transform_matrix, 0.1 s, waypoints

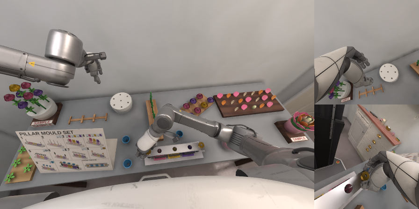R 302 20 116, 1 0 -100, -51 86 0, 36, tips 14 25 134, 26 77 136, 7 77 135, -11 45 66. L 585 210 381, 0 0 -100, -98 -17 0, 40, tips 14 -23 134, 25 -79 136, 6 -79 135, -11 -43 71. Base. Head -6 55. Camera 128 -7 785, 56 -6 -82, -11 -99 0
right matrix: -0.859 -0.512 0.006 0.302 -0.512 0.859 -0.001 0.020 -0.005 -0.004 -1.000 0.116; gripper: 0.036; thumb: 0.014 0.025 0.134; index: 0.026 0.077 0.136; middle: 0.007 0.077 0.135; ring: -0.011 0.045 0.066
left matrix: 0.175 -0.985 0.004 0.585 -0.985 -0.175 0.003 0.210 -0.002 -0.005 -1.000 0.381; gripper: 0.040; thumb: 0.014 -0.023 0.134; index: 0.025 -0.079 0.136; middle: 0.006 -0.079 0.135; ring: -0.011 -0.043 0.071
base: 0.000 0.000 0.000
head: -0.106 0.965

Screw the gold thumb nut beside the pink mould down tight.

right matrix: -0.341 -0.940 -0.001 0.302 -0.940 0.341 -0.003 0.021 0.003 0.000 -1.000 0.117; gripper: 0.035; thumb: 0.014 0.026 0.134; middle: 0.007 0.076 0.135; ring: -0.011 0.044 0.069
left matrix: 0.161 -0.987 0.002 0.584 -0.987 -0.161 -0.002 0.211 0.002 -0.001 -1.000 0.382; gripper: 0.041
head: -0.096 0.965
